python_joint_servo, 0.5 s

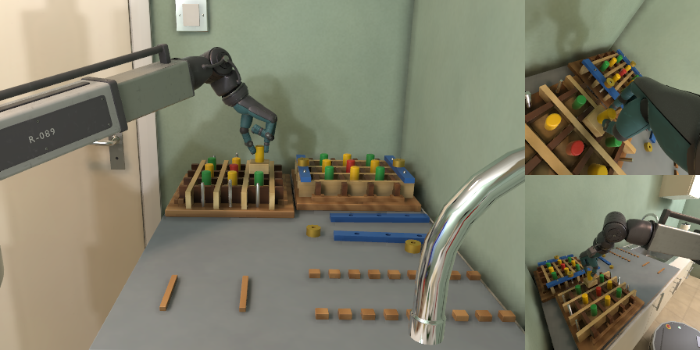R joints -34 101 161 -22 -71 38, 682 367 1051, 0 0 -100, 100 -4 0, 1, tips 15 32 122, 16 63 122, 7 33 70, -8 29 64, -17 31 57. Torso joints 629. Base. Camera 367 -769 1338, 26 92 -29, 96 -27 1
arm.servo_j([-0.597, 1.762, 0.161, -0.385, -1.237, 0.664])
arm.gripper.move(0.001)
arm.move_thumb(0.015, 0.032, 0.122)
arm.move_index(0.016, 0.063, 0.122)
arm.move_middle(0.007, 0.033, 0.070)
arm.move_ring(-0.008, 0.029, 0.064)
arm.move_little(-0.017, 0.031, 0.057)
torso.move(0.629)
base.move(0.000, 0.000, 0.000)

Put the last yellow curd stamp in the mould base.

arm.servo_j([-0.587, 1.744, 0.157, -0.365, -1.210, 0.653])
arm.gripper.move(0.000)
arm.move_thumb(0.017, 0.047, 0.117)
arm.move_index(0.018, 0.047, 0.118)
arm.move_ring(-0.008, 0.029, 0.063)
